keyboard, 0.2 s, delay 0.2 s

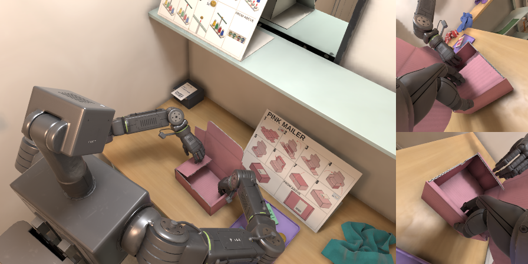R 118 1160 635, 19 97 -12, -66 22 72, 5, tips 15 29 103, 22 46 103, 4 47 103, -11 47 102, -23 48 91. L -25 1098 782, 6 100 1, -70 4 71, 43, tips 13 -11 105, 18 -65 105, 3 -68 106, -10 -68 102, -24 -70 92. Base. Camera 2052, 0 77 64, 100 0 0

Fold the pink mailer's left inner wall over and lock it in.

R> x5 index 0 2 1 ring 0 -1 0 L> d3 f9 s1 i2 j2 z2
